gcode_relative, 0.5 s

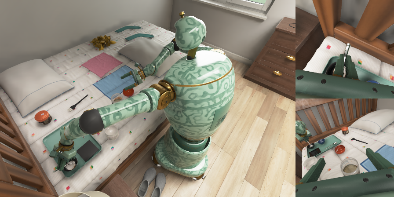R 502 213 211, 35 88 -32, 93 -37 0, 110. L 299 779 90, -24 61 -75, 93 36 0, 7. Base. Camera -158 587 923, 48 -44 -76, -65 -76 2

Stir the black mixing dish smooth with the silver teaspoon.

T2 G91 G1 X8.7 Y14.2 Z23.5 A12.4 B4.6 C-0.6 S0.1
